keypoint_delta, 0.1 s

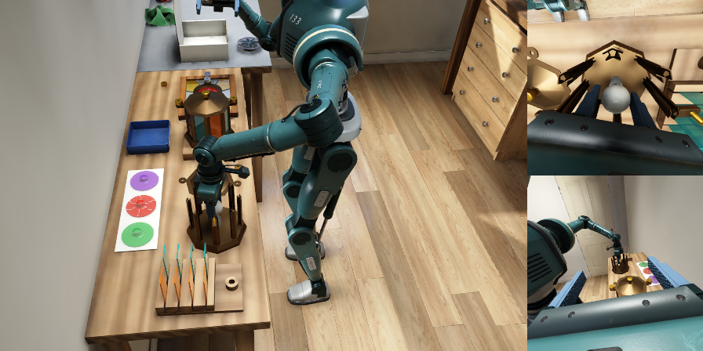R -147 645 1457, 3 7 -100, -100 -8 -3, 110. L -131 943 867, 1 100 1, -18 1 -98, 52. Base. Camera 1033, 0 69 73, 100 0 0

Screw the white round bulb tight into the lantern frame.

R500500500 L500500500501500493499500507 B500500500
